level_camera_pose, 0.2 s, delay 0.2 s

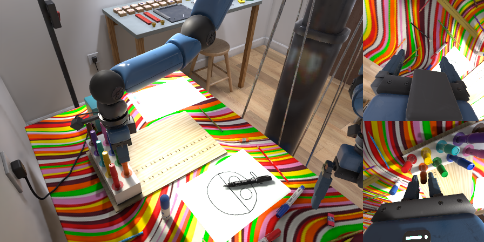R -161 558 478, 0 100 0, -38 0 92, 26. L 314 463 256, -15 94 -31, -91 0 42, 94. Base. Camera 711, 0 67 74, 100 0 0
R460639370500600500462500592026 L579616314485594469409500542094 B500500500

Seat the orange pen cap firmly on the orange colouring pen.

R460652369500600500462500592026
